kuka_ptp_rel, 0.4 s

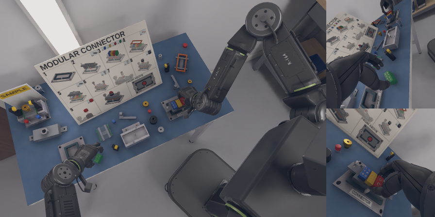R joints 109 23 -134 130 47 -78 142, 426 -103 899, 4 2 -100, 93 -36 3, 27, tips 12 18 104, 19 58 105, 3 58 104, -8 34 50, -18 33 45. L joints 92 66 -110 88 126 -52 -65, 512 312 916, 0 0 -100, -35 94 0, 41, tips 13 -12 104, 20 -66 105, 5 -66 105, -8 -34 55, -18 -33 50. Torso joints 725. Base. Camera 282 230 1711, 21 -28 -94, -73 -68 4

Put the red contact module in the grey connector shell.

R: PTP_REL {A1 -0.67, A2 -0.11, A3 -0.29, A4 -0.28, A5 -0.69, A6 -0.03, A7 0.32}
R: GRIP(12.7)
R: SET_ring({ring_x 0.4, ring_y 0.9, ring_z -1.6})
R: SET_little({little_x -0.4, little_y 1.1, little_z -0.5})
L: GRIP(41.1)
